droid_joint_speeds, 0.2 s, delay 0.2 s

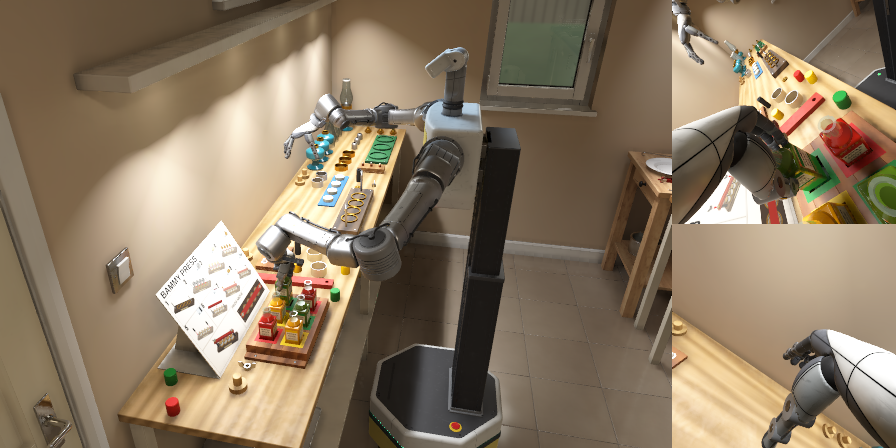R joints 47 61 -41 126 46 -88 65, 626 -251 1149, 0 0 -100, 100 0 0, 104, tips 9 -10 133, 25 112 135, 7 113 135, -11 113 131. L joints 25 74 -37 110 103 -58 -67, 526 359 963, 14 0 -99, 1 100 0, 39, tips 14 -21 134, 26 -76 136, 7 -77 135, -11 -47 60. Torso joints 852. Base. Camera 76 1668 1915, 18 -86 -48, -98 -21 0

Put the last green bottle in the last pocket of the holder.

[0.00, 0.00, 0.00, 0.00, 0.00, 0.00, 0.00, 0.00, 0.000, 0.000, 0.000, 0.000, 0.000, 0.000, 0.000, 0.000, 0.000, 0.000, 0.000, 0.000, -0.03, -0.09, -0.04, -0.08, -0.07, 0.04, -0.06, 0.77, 0.000, 0.000, 0.000, 0.000, 0.000, 0.000, 0.000, 0.000, 0.000, 0.000, 0.000, 0.000, 0.000, 0.000, 0.000, 0.00]
